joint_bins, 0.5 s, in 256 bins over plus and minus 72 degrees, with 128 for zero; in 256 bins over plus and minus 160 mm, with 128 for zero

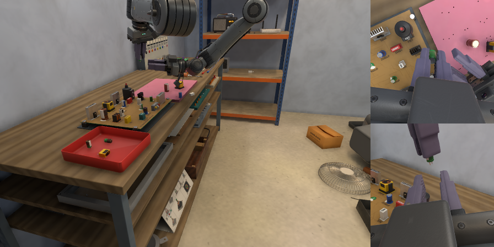R joints -20 -1 -5 71 -45 35 -48, 353 -21 933, 77 63 12, 57 -75 33, 25. L joints -4 10 -33 111 -28 -78 40, 378 17 977, 32 -21 -92, -40 -91 7, 11. Torso joints 626. Base. Camera -276 832 1127, 43 -80 -43, -89 -46 -3

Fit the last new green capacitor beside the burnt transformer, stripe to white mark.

106 116 150 167 125 71 185 69 124 125 135 128 125 126 126 1 128 128 128 128
